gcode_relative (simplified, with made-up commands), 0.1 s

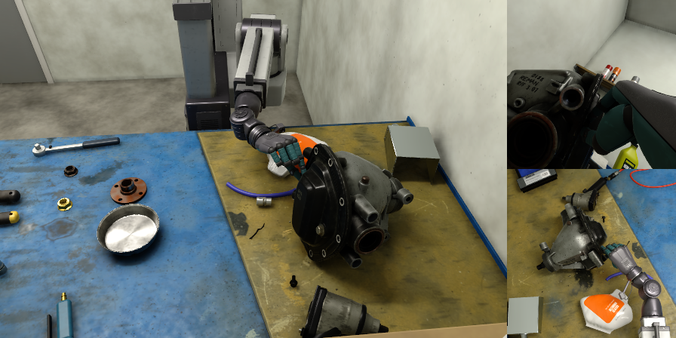R 76 -676 1058, 41 -75 -52, 25 -46 85, 0, tips 15 36 121, 17 60 122, 7 33 70, -8 28 64, -17 31 56. Camera -97 -1334 1703, 6 73 -69, 100 -8 0

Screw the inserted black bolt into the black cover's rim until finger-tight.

G91 G1 X0.0 Y0.0 Z0.0 A1.3 B0.0 C-0.4 S0.0
